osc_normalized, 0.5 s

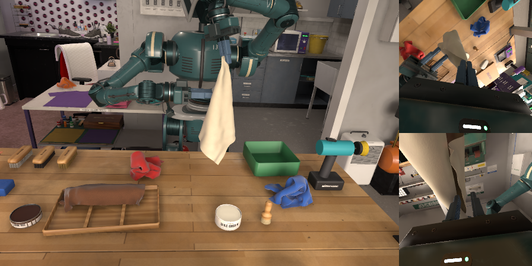R 444 15 327, -4 100 0, -100 -4 0, 24. L 456 64 444, 23 24 -94, 67 66 34, 2. Base. Camera 1352 -60 604, -90 5 -43, 3 100 6

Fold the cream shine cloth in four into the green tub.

[-0.009, 0.215, 0.012, 0.000, 0.000, 0.017, 0.56, 0.000, 0.000, 0.000, 0.000, 0.000, 0.000, 1.00, 0.000, 0.000, 0.000]
